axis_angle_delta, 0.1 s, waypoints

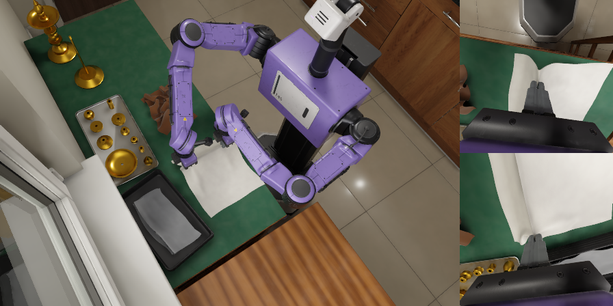R 526 -113 84, 0 1 -100, 15 99 1, 2. L 359 -88 84, 0 0 -100, 15 99 0, 2. Base. Camera 797 327 1335, -31 -27 -91, -76 65 7

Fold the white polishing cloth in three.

right position: -0.4 -3.3 6.5; rotation: -0.82 -0.17 0.54 0.6; gripper: 0.0
left position: -0.5 -3.3 6.6; rotation: 0.73 0.27 0.62 0.4; gripper: 0.0
base: 0.0 0.0 0.0
